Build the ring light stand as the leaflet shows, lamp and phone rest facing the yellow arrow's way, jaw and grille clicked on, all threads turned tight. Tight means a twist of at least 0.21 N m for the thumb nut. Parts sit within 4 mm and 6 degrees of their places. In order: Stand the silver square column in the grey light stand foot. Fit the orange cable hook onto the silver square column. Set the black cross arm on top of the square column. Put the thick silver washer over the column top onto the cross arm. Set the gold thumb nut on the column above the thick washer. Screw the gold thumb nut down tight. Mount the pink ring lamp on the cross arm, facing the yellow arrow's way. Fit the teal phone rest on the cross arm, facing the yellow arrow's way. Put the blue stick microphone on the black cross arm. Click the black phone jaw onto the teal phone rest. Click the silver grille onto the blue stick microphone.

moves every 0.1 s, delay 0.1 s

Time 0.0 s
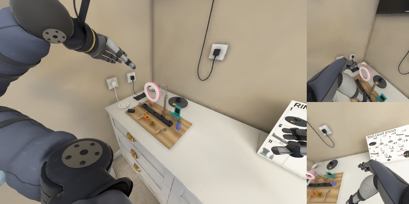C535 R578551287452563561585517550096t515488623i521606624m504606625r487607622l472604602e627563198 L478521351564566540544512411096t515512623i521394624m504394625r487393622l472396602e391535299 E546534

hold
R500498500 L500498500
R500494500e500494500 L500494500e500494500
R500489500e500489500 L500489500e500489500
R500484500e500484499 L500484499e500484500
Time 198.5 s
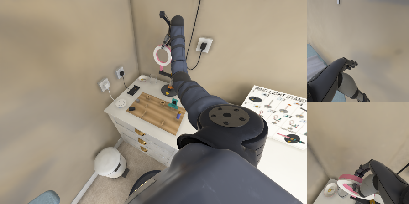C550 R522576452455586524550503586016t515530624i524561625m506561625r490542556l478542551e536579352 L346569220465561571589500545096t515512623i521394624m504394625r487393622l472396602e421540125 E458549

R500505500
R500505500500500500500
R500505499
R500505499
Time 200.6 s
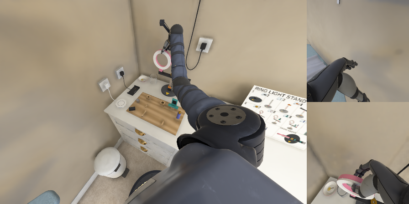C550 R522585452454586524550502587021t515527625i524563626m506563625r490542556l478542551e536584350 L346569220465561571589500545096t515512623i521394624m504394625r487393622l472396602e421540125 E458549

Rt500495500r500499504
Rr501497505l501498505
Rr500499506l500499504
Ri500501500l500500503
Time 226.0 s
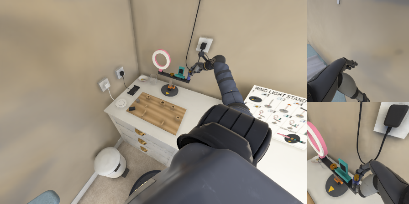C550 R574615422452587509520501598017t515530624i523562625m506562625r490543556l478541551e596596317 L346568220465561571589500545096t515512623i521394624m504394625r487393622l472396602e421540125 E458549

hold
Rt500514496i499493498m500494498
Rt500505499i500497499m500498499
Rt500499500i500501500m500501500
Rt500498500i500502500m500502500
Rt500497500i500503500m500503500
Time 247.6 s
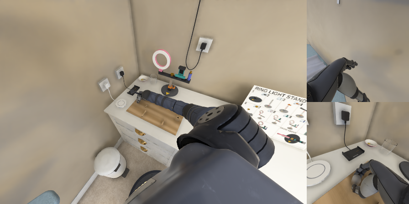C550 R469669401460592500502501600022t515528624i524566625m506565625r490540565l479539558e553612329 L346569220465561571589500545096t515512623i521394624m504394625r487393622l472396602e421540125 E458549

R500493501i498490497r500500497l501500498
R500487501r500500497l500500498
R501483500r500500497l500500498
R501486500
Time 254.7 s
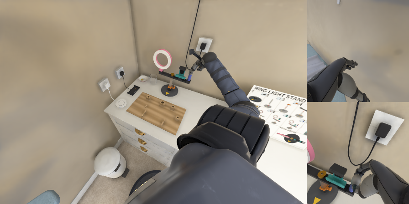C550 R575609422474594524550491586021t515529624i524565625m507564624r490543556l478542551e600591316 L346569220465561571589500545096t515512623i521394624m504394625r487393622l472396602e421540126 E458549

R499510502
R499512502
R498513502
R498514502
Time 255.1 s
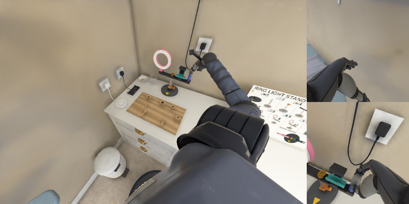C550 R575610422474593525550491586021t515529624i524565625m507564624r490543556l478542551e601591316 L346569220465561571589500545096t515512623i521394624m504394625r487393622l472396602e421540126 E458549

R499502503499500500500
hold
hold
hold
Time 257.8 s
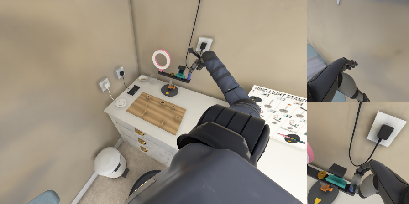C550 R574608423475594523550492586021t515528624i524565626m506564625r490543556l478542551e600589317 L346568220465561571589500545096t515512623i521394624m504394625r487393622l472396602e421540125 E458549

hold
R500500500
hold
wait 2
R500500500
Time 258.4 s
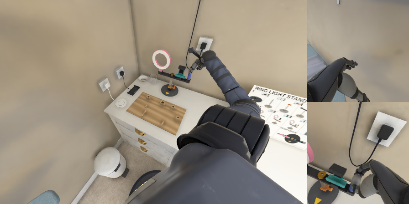C550 R574608422475594523550492586021t515528624i524565626m506564625r490543556l478542551e601589317 L346568220465561571589500545096t515512623i521394624m504394625r487393622l472396602e421540125 E458549

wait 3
Rt502515496i498490497m500495498
Rt501504499i499497499m500498499
Rt500499500i500501500m500501500
Rt500498500i500502500m500503500
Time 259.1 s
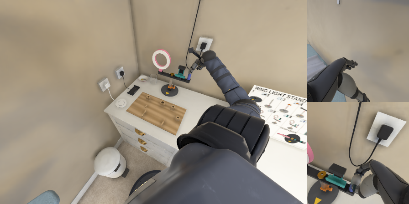C550 R574608422475594523550492586022t515528624i524565626m506564625r490543556l478542551e601589317 L346568220465561571589500545096t515512623i521394624m504394625r487393622l472396602e421540125 E458549

Rt500497500i500503500m500504500
Rt500496500i500505500m500505500
Rt500492500i500508500m500508500r500500503l500499501
Rt500494500r500498506l501498505
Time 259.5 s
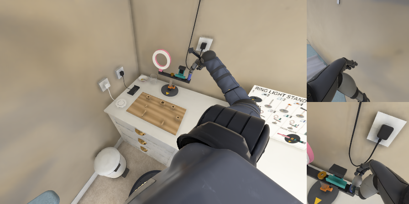C550 R574608422475594523550492586031t515523624i524570626m506569625r490543556l478542551e601589317 L346568220465561571589500545096t515512623i521394624m504394625r487393622l472396602e421540125 E458549

Rr500499504l500498504
Rt500499500r500498505l500500504
Rr500499504l500499504
R500497500i500499499r500498503l501499504
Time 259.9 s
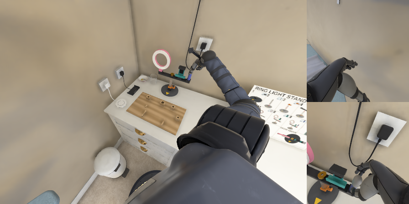C550 R574608422475594523550492586042t515518624i524575626m506575625r490541562l478540556e601589317 L346568220465561571589500545096t515512623i521394624m504394625r487393622l472396602e421540125 E458549

R501492499t500496500i500504499m500505500r500500502
R502481496t500487500i500513500m500513500r500500502
R501471491t500487500i500514500m500514500
R497466483i500509500
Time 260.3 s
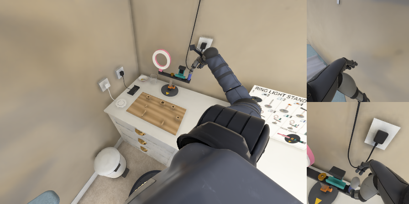C550 R574602421474594523550492586058t515511624i524584626m506583625r490540566l479539559e601588317 L346568220465561571589500545096t515512623i521394624m504394625r487393622l472396602e421540125 E458549

R494465478t500496500
R494468478
R494473482
R496482488
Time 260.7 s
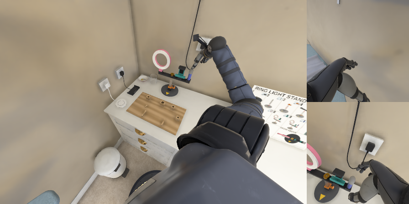C550 R572588412475594524550492586070t515504624i524589625m506589625r490540566l479539559e602587317 L346568220465561571589500545096t515512623i521394624m504394625r487393622l472396602e421540125 E458549

R498490493
R499496497
L500500500
hold
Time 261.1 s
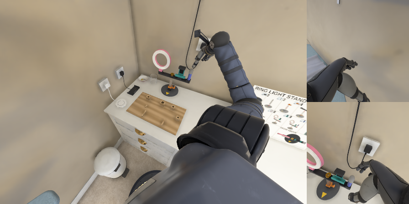C550 R571584409475594523550492586070t515504624i524589625m506589625r490540566l479539559e602587317 L346568220465561571589500545096t515512623i521394624m504394625r487393622l472396602e421540125 E458549

hold
hold
hold
hold
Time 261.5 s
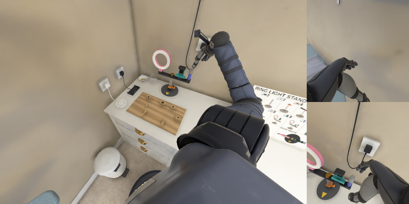C550 R571584409475594523550492586070t515504624i524589625m506589625r490540566l479539559e602586317 L346568220465561571589500545096t515512623i521394624m504394625r487393622l472396602e421540125 E458549

hold
hold
hold
hold
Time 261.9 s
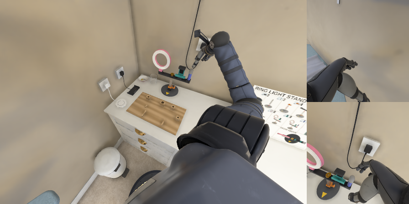C550 R571584409475594523550492586070t515504624i524589625m506589625r490540566l479539559e602586317 L346568220465561571589500545096t515512623i521394624m504394625r487393622l472396602e421540125 E458549

done
